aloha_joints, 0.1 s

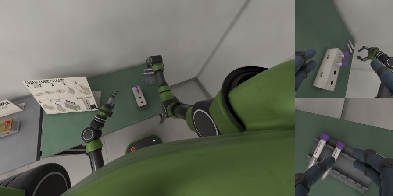R joints 6 20 86 5 -59 148, 686 -317 100, 16 -28 -95, -94 -32 -7, 29, tips 0 -24 145, 12 22 146, -12 23 146. L joints -1 -31 131 96 -44 74, 443 75 225, 75 -48 -45, 17 -52 84, 93, tips 0 56 146, 12 -55 146, -12 -54 147. Torso joints 646. Base. Camera 91 -23 832, 42 -16 -89, -36 -93 0
[-0.014, -0.546, 2.283, 1.678, -0.768, 1.286, 0.74, 0.000, 0.056, 0.146, 0.012, -0.055, 0.146, -0.012, -0.054, 0.147, 0.113, 0.354, 1.496, 0.091, -1.033, 2.579, 0.23, 0.000, -0.024, 0.145, 0.012, 0.022, 0.146, -0.012, 0.023, 0.146, 0.646, 0.000, 0.000, 0.000]

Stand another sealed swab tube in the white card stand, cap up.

[-0.014, -0.547, 2.283, 1.679, -0.769, 1.285, 0.73, 0.000, 0.056, 0.146, 0.012, -0.055, 0.146, -0.012, -0.054, 0.147, 0.156, 0.526, 1.190, 0.050, -1.032, 2.795, 0.23, 0.000, -0.024, 0.145, 0.012, 0.022, 0.147, -0.012, 0.023, 0.146, 0.646, 0.000, 0.000, 0.000]
